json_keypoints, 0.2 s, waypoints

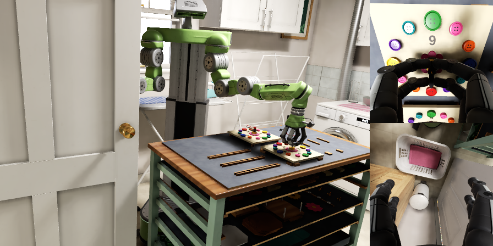R 477 -338 80, 0 0 -100, 49 87 0, 126, tips 18 -74 147, 18 74 147, -18 74 147, -18 -74 147. L 452 639 58, 0 0 -100, 70 -72 0, 2, tips 19 9 130, 18 -9 130, -18 -10 131, -18 11 130. Base. Camera 1900 460 522, -94 -22 -27, -24 97 6
{"right": {"points": [476.9, -338.0, 200.0, 441.2, -401.7, 80.0, 513.2, -274.6, 80.0], "thumb": [18.4, -73.9, 146.6], "index": [18.4, 73.7, 146.7], "middle": [-18.4, 73.7, 146.7], "ring": [-18.4, -73.8, 146.6]}, "left": {"points": [451.9, 639.4, 178.0, 459.4, 631.6, 58.0, 444.4, 647.1, 58.0], "thumb": [18.9, 9.0, 130.3], "index": [18.4, -8.7, 130.5], "middle": [-18.4, -10.1, 130.5], "ring": [-18.4, 11.4, 130.5]}, "base": [0.0, 0.0, 0.000]}

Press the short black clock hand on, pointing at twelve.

{"right": {"points": [476.8, -338.0, 200.0, 441.1, -401.6, 79.9, 513.0, -274.5, 80.0], "thumb": [18.4, -73.8, 146.7], "index": [18.4, 73.6, 146.7], "middle": [-18.4, 73.6, 146.7], "ring": [-18.4, -73.7, 146.6]}, "left": {"points": [452.0, 639.9, 174.8, 459.1, 632.8, 54.8, 445.2, 647.1, 54.8], "thumb": [18.8, -3.6, 121.4], "index": [18.4, 10.5, 116.6], "middle": [-18.4, 9.7, 116.6], "ring": [-18.4, -8.7, 116.6]}}
